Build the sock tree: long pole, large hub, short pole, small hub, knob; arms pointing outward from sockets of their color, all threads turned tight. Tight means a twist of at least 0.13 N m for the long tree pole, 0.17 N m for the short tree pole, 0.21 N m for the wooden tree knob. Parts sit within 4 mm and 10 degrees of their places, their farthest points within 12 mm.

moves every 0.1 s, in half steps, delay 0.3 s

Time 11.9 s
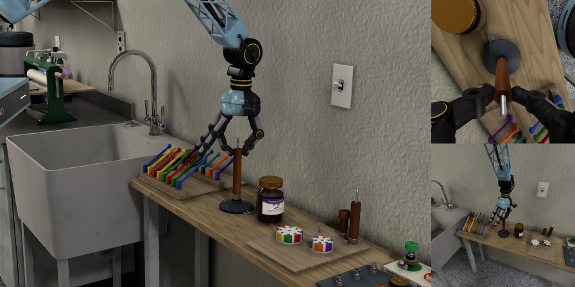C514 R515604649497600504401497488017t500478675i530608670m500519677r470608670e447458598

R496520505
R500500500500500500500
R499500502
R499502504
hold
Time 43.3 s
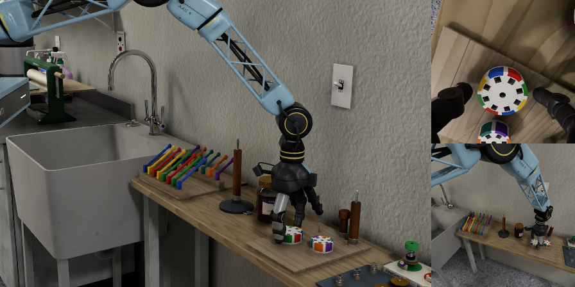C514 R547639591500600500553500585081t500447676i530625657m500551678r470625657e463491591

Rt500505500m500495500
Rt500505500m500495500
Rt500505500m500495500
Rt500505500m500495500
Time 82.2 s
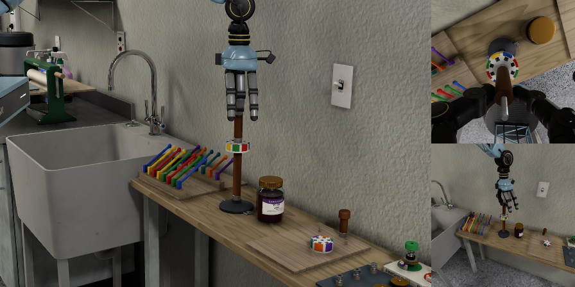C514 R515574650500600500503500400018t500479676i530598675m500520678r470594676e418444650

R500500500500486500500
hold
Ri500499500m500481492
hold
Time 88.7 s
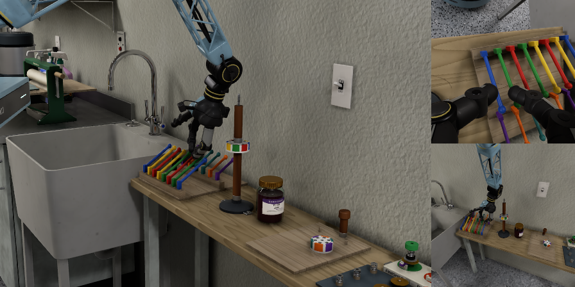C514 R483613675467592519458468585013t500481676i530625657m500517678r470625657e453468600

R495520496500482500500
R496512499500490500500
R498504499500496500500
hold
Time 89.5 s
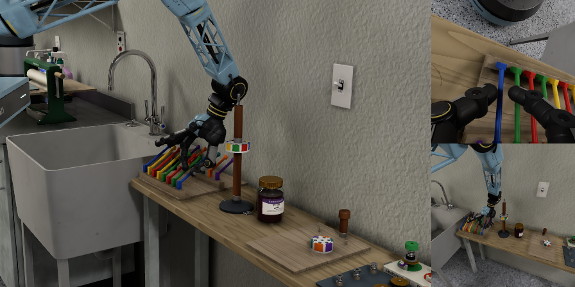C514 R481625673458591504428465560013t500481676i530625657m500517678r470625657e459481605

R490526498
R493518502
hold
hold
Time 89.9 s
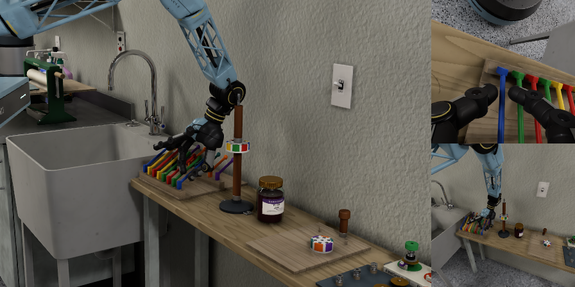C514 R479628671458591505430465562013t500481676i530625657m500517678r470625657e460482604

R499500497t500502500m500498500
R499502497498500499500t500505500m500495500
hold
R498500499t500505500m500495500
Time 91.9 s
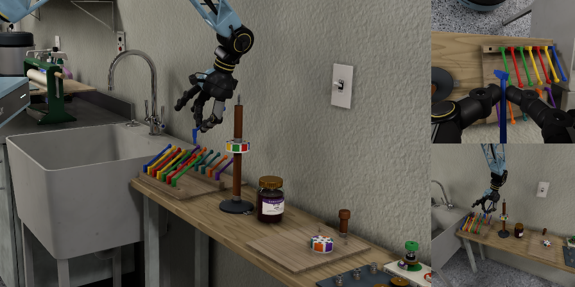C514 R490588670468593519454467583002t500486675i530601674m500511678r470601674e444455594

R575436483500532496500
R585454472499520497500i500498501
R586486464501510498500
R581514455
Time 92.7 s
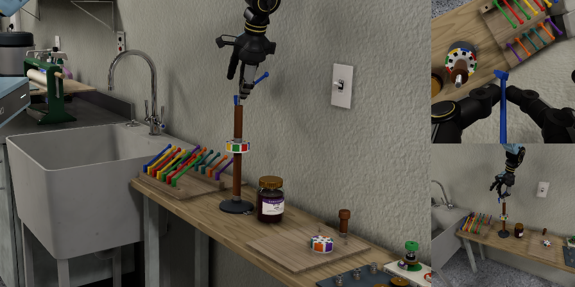C514 R521564662486594530495469595002t500486675i530596676m500511678r470595676e440449591

R505550463
R500532478
R499514491
hold
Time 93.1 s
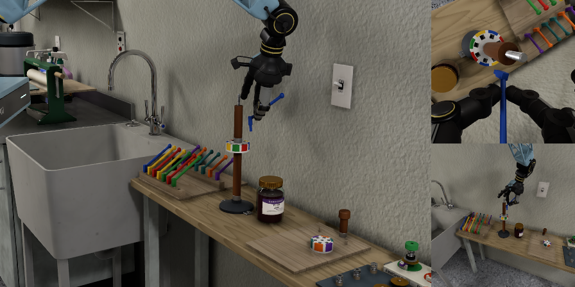C514 R529578650486594531495468595002t500486675i530596676m500511678r470595677e447459585

hold
R500500500
R497500501
R487502500502504501500
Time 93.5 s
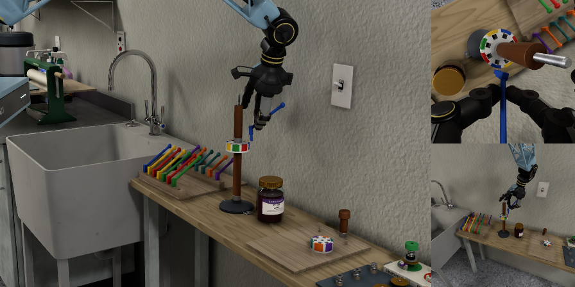C514 R529582647486594531495468595002t500486675i530596676m500511678r470595677e448460584

R478502500502508501500
R480504501502506501500
R489508502
R496512500
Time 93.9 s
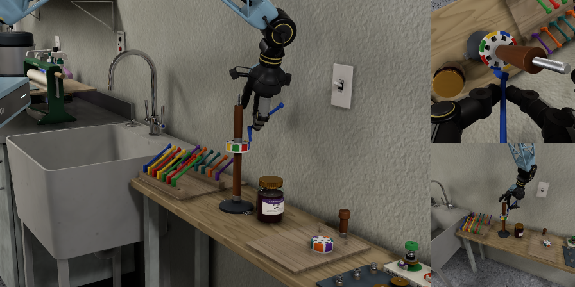C514 R528582647487594531497468595002t500486675i530596676m500511678r470595677e447460583

R498512499
R500512500
R500514500
R500510500
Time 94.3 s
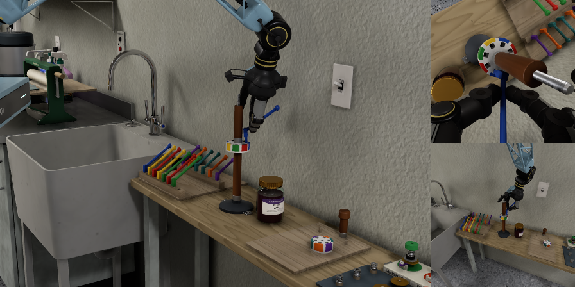C514 R526584647487594532498467594002t500486675i530596676m500511678r470595677e446458583

hold
hold
R498510499499502497500t500524488m500463478
R496516499500502494500t500525487m500461476
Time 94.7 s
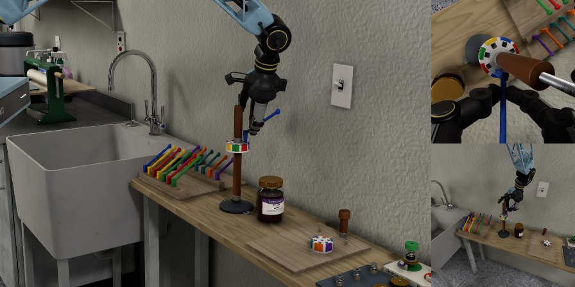C514 R526586647487594532498467594002t500487675i530596676m500512678r470595677e447460582

R496520500
R497520501m500460475
R499516502
R497512501
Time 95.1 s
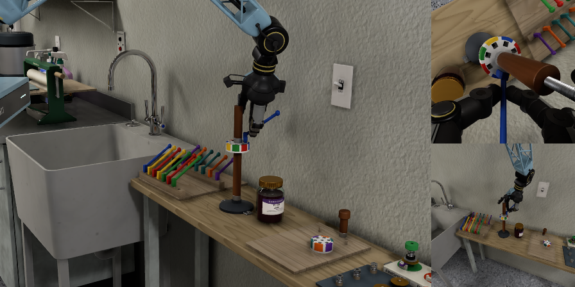C514 R526588647490594532498467594001t500487675i530596676m500512677r470595677e447459582

R496510500
hold
hold
R497508501t500513494m500478490
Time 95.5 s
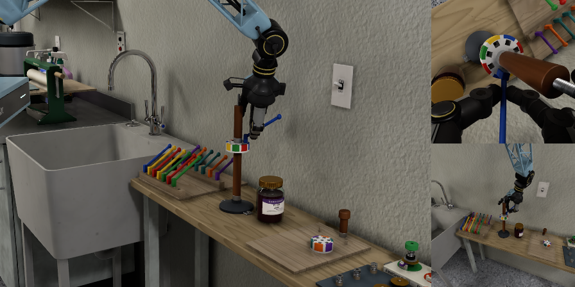C514 R526589647490594533498467594001t500487675i530596676m500512677r470595677e447460582

R497506501499498504500t500500501m500499500
Rt500499500m500500501
R497504501499500504500m500500499
Rt500499499m500499499
R500498500499500502500t500499500m500500499
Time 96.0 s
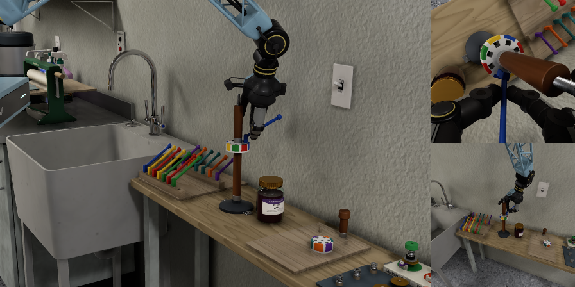C514 R526589647489594532498467594003t500487675i530596676m500513678r470595677e448460582

R502482494t500497500m500501500
R504464491t500497500m500501500
R508438490
R507420494i500510495m500501500r500510495
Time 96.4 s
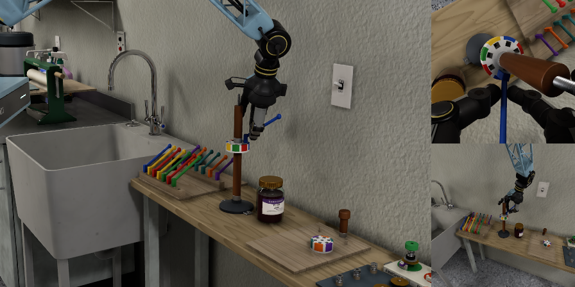C514 R526589647487594532499468595006t500485675i530596676m500515678r470595677e448461583

R497406497i500517490r500517491
R484400498t500499501i500517490m500501500r500523486
R465410502i500515490m500501500r500519487
R448432508t500498501i500514490r500513490e449440504
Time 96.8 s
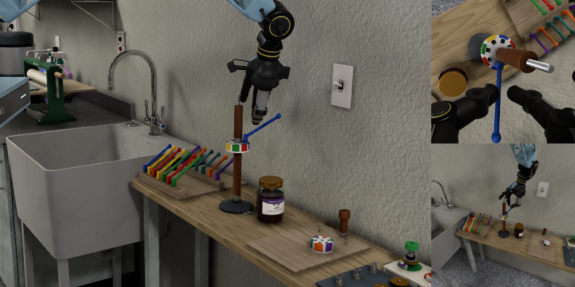C514 R527575645487594532499468595010t500483675i530600674m500516678r470599675e444456582

R432466515i500510491e453448506
R425496523i500507494r500504496e459458506
R424528531i500504496
R426552538502498501500r500502498
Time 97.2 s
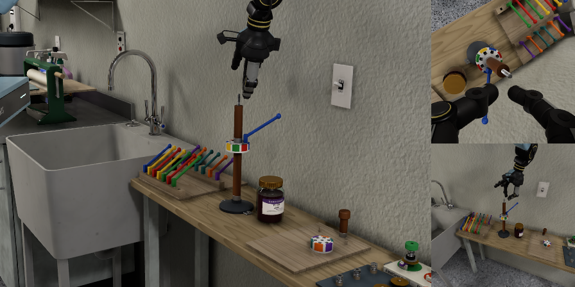C514 R519558646488594532499468595012t500481676i530620661m500516678r470621660e434443582

R433572543500490500500
R441580544496478499500i500504496r500503497
R449586545491462495500i500503497r500505496
R453590545491450490500
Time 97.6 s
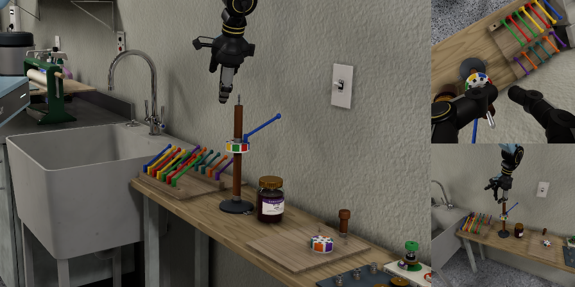C514 R502566653487594532498468595013t500481676i530621660m500517678r470621661e428437584

R458590544490442488500
R460590543492440486500i500503497
R461592541494446487500
R460594538495456490500i500503497
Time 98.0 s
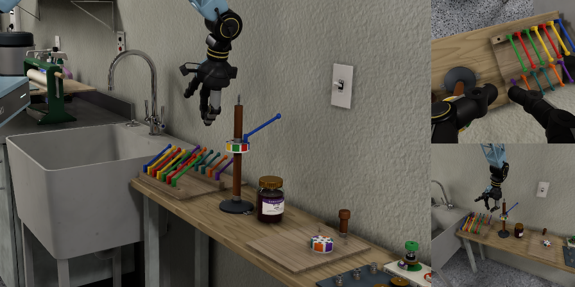C514 R491585662484596522468474591013t500481676i530620661m500517678r470623659e434442590

R461594537496474492500i500503497
R460592534i500503497
R462580528i500506494
R469562520i500507494
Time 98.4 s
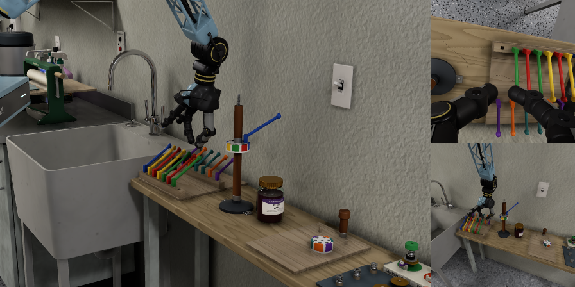C514 R483605671485598512435481574013t500481676i530619662m500517678r470623658e442451601

R478542513
R486526508i500503497
R495510502i500503497
R498502499
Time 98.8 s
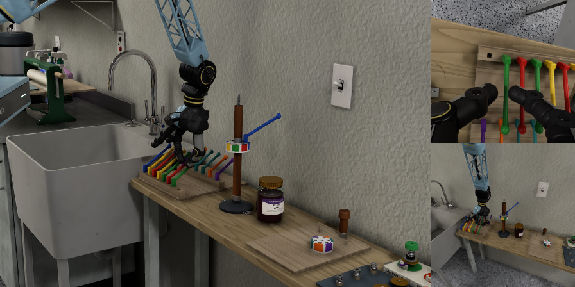C514 R476621676486598511434482573013t500481676i530620661m500517678r470623658e447460611

R498500499500498500500i500503497
Ri500505496
hold
R498512499
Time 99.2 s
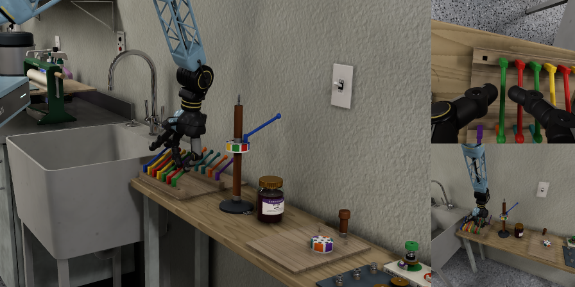C514 R475623677486598511434483573013t500481676i530621660m500517678r470623658e448461613

R497524501502500501500
R497530503
R498528506
R499516504
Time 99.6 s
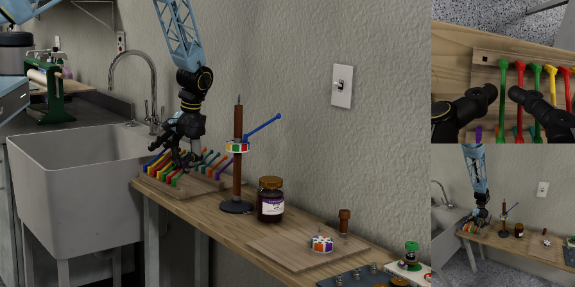C514 R474625677486598511433482572013t500481676i530623658m500517678r470623658e448462613

R497506501
hold
Rm500502501
hold
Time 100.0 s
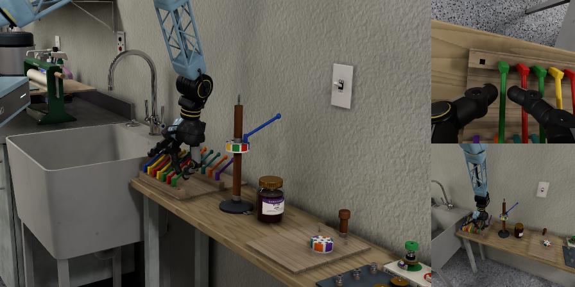C514 R474630678486598512433482572012t500481676i530623658m500516677r470623658e451466614

hold
R500502500t500503500i500501499m500498501r500501499
Rt500505500m500496500
R498502499m500496500
Rt500505500m500495500r500502498
Rt500503499m500495498r500502498
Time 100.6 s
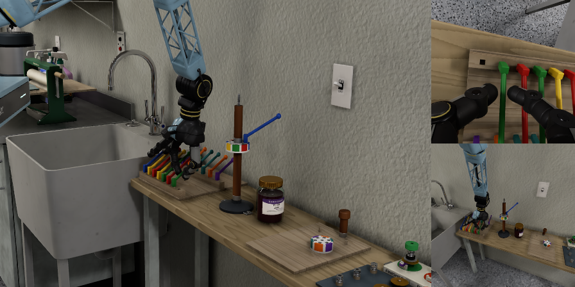C514 R474630678486598512433482572011t500481676i530623658m500515678r470623658e451466614

R500498500t500510495i500499501m500483492r500499501
R500484500t500517491i500495504m500473485r500495504
R502470501t500520490i500491507m500470483r500492506
R504462500i500491507r500491507
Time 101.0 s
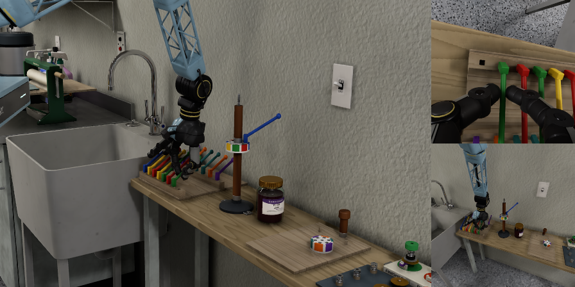C514 R474630678486598512433482572005t500485676i530623659m500513679r470622659e451466615

R510458497500496500500i500492506r500492506
R521448495501490498500i500492505r500492505
R535438492501484498500i500492505r500493505
R547428488503476497500i500493504r500494504
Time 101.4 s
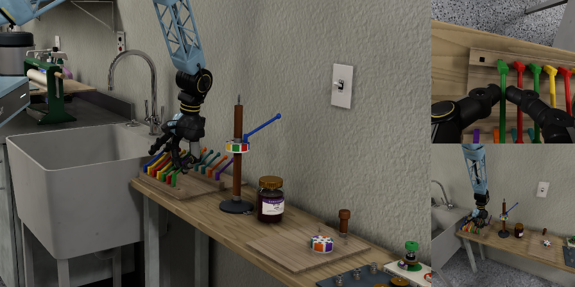C514 R474625678486598512433482572002t500486675i530615665m500511677r470615665e449463613

R555424484503470497500i500493504r500494503
R558422481503466497500i500493504r500499501e491484456
R560422482505464498500i500494503r500499500e495490457
R563426481505464498500r500498501
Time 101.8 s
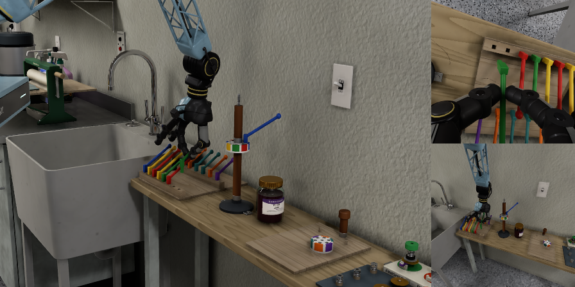C514 R481612676486598511425482563002t500486675i530606671m500511677r470607671e446457606

R568430478505464498500i500497501r500502499
R570434479505464498500i500497501
R573440481505466498500
R576454479504472500500i500497501
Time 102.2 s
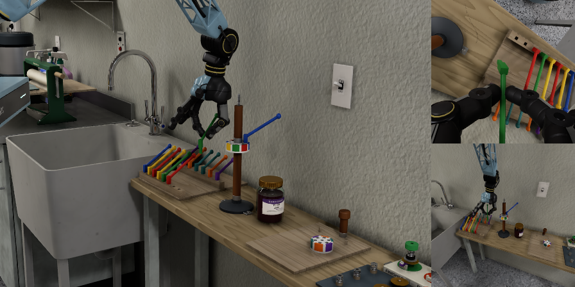C514 R494595672486598511410482541002t500486675i530599675m500511677r470602674e445455597

R576470479503476499500
R561492485503482499500
R541504492503490499500
R519508494
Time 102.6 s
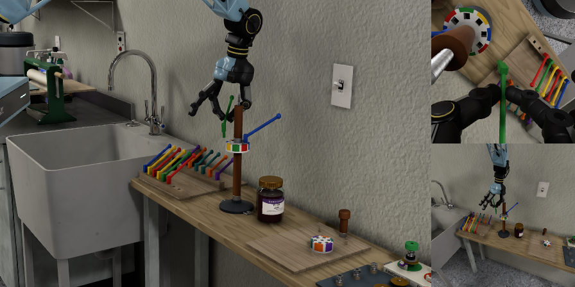C514 R509582668484598511403482516002t500486675i530596676m500511677r470606672e447458590

hold
R500500500
hold
R499500497
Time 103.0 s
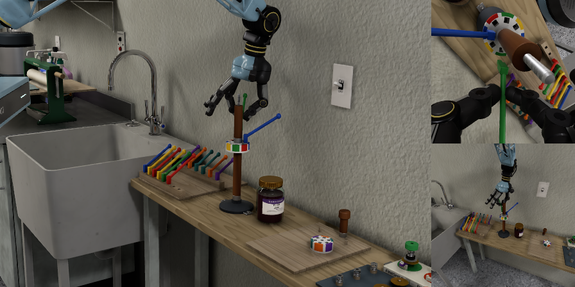C514 R519581665483598512402482507002t500486675i530594676m500511677r470606672e451464589

R496502488499502502500
R493504478501502503500
R494506481501502503500
R496508488
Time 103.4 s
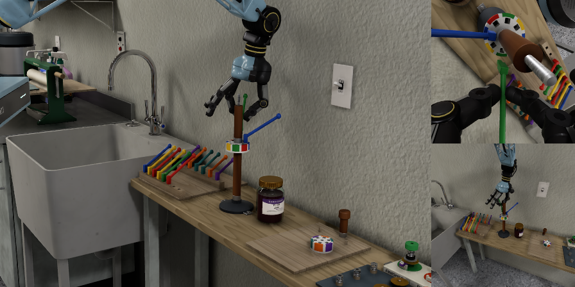C514 R519581665484598512402483507002t500486675i530594676m500511677r470606672e451464589

R497510497
R500512500
R501514498
R500514500
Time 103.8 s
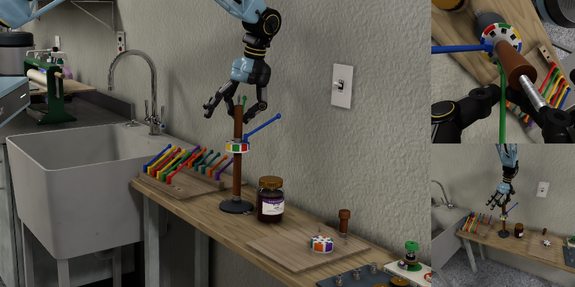C514 R518582661482598512402481509002t500486675i530594676m500511677r470606672e451464586

R500510500
R501506498
hold
hold
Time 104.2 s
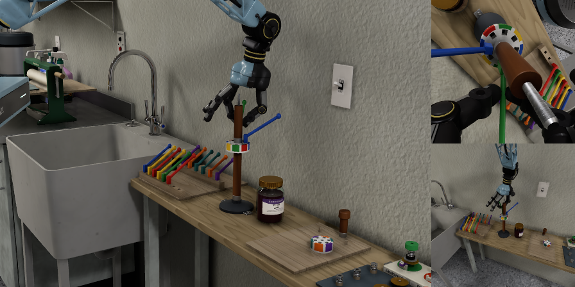C514 R517585662482598512402481509002t500486675i530594676m500511677r470606672e451465586

hold
R500514496t500523488i500501500m500463478
R500524496t500525487m500462477
R500524496m500461476
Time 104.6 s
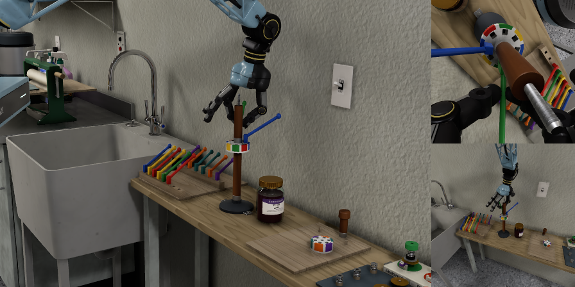C514 R518585662482598512402481509002t500486675i530594676m500511677r470606672e451466586

R501516498i500499500
R499510497
hold
hold
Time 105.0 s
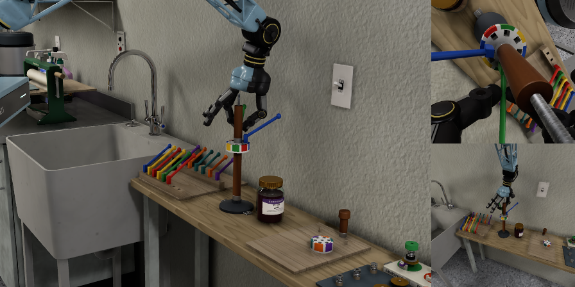C514 R518588662482598512402481509001t500487675i530595676m500511677r470606672e452467586

R500506496t500513494m500479490r500501499
Rt500501500m500499500r500501500
R499504497t500499500m500500501
Rm500500499
Rt500499500m500500499
R501500498t500499500m500500499
R503484497t500498500m500501500
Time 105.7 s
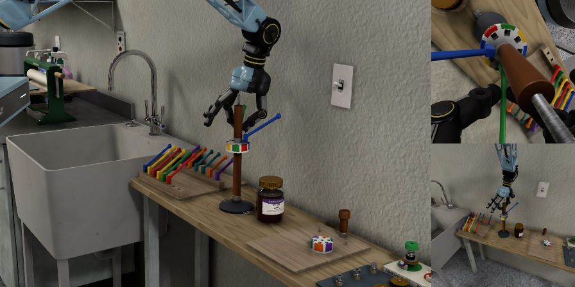C514 R518588662482598512402481509004t500486675i530594676m500513678r470605672e452467587

R504468495
R494460498
R482464504i500510495m500501500r500505497
R459478512499504502500t500499500i500520489m500502500r500512492
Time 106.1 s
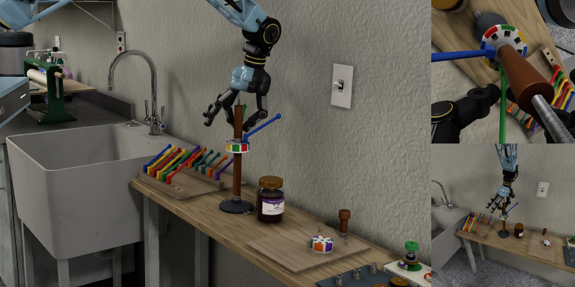C514 R518587661482598512402481509007t500484675i530594676m500514677r470607671e452467586

R441496521497508503500t500498501i500518490r500512491
R427520528492514505500i500516490m500502501r500507494
R420544532488520510500i500513491r500505496
R423564535486524514500i500511492r500505496
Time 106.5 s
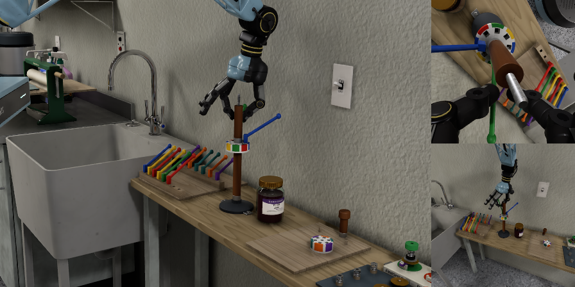C514 R514580662482598512402481510009t500483675i530602672m500515677r470612668e448461586

R430572534484528515500t500499500i500507494r500506495
R436578534484530515500r500505496
R438580534485530516500i500502498r500505496
R441584533489528517500i500504496
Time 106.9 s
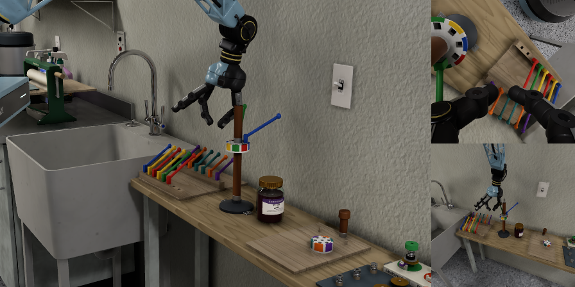C514 R497589669477597507406476525012t500482676i530621660m500517678r470617664e447458593

R444584530489526517500r500504497
R448584530493524514500r500503497
R451578529493520512500
R462560522497512507500
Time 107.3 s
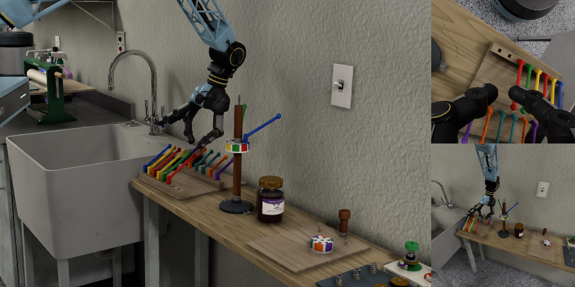C514 R484606676467594503418469548013t500481676i530622660m500517678r470622660e452467604

R474540514
R487518506500502500500
R495506502
hold
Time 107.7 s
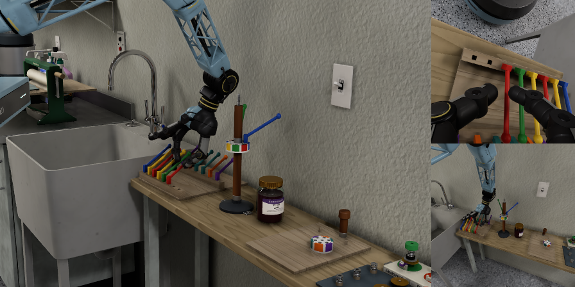C514 R474622682458591503429465561013t500481676i530622660m500517678r470624657e457478612

hold
R494508500
R487520501503498499500
R485528505
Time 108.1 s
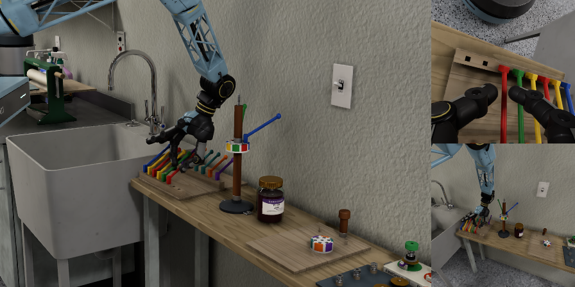C514 R472625683458591503429465562013t500481676i530622660m500517678r470625657e458479613

R490526505
R493516502
hold
hold
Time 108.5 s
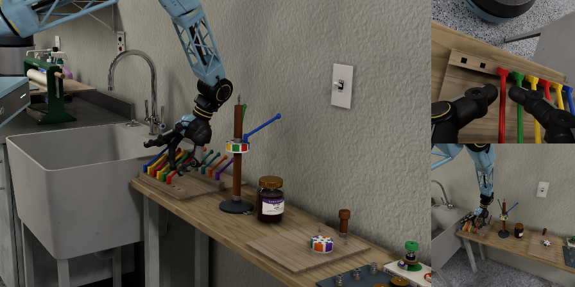C514 R470628683459591504429465561013t500481676i530622660m500517678r470625657e458481613

hold
R501502498499502502500t500501500i500503497m500498500
R499502497t500505500m500495500
R499502497
